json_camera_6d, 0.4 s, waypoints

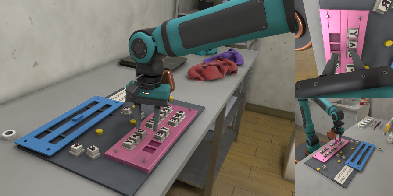R -1 76 741, -4 92 40, -97 -13 20, 39. Camera 437, 4 -92 -40
{"arm": {"position": [-0.001, 0.076, 0.741], "rotation": [-0.236, 0.381, -0.894, -0.971, -0.126, 0.203], "gripper": 0.039}}

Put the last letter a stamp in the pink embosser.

{"arm": {"position": [-0.124, 0.086, 0.708], "rotation": [0.540, 0.351, -0.765, -0.841, 0.187, -0.508], "gripper": 0.039}}
